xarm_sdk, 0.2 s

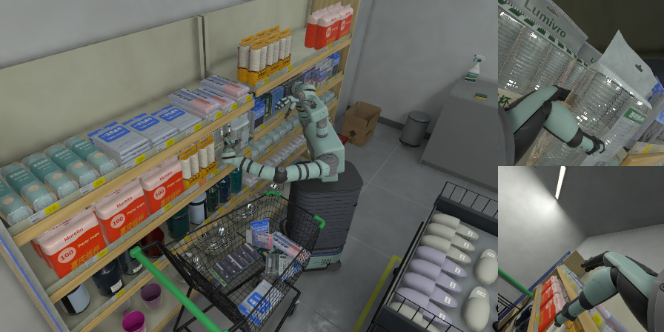R 393 242 1459, 63 44 -65, 53 37 76, 81, tips 13 -10 103, 18 89 104, 3 90 105. L 598 1 1169, -67 -73 -13, -72 68 -10, 73, tips 13 3 104, 18 -82 105, 3 -83 105. Camera 750 1643 2261, -11 -78 -62, -99 12 3
right.set_servo_cartesian([392.9, 241.9, 1458.7, 130.2, 0.1, 125.0])
right.set_gripper_position(850)
right.move_thumb(12.6, -10.4, 103.3)
right.move_index(17.8, 89.0, 104.3)
right.move_middle(3.4, 89.6, 105.3)
left.set_servo_cartesian([598.5, 1.5, 1168.9, -142.0, -80.3, -171.0])
left.set_gripper_position(774)
left.move_thumb(13.3, 3.3, 104.0)
left.move_index(18.0, -82.1, 104.9)
left.move_middle(3.5, -83.3, 105.0)

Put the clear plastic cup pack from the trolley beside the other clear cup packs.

right.set_servo_cartesian([393.0, 241.9, 1458.8, 130.2, 0.1, 125.0])
right.move_thumb(12.6, -10.3, 103.3)
left.set_servo_cartesian([599.3, 3.6, 1168.4, -142.0, -80.3, -171.0])
left.move_thumb(13.2, 3.4, 103.9)
left.move_index(18.0, -81.8, 105.0)
left.move_middle(3.5, -82.3, 105.0)
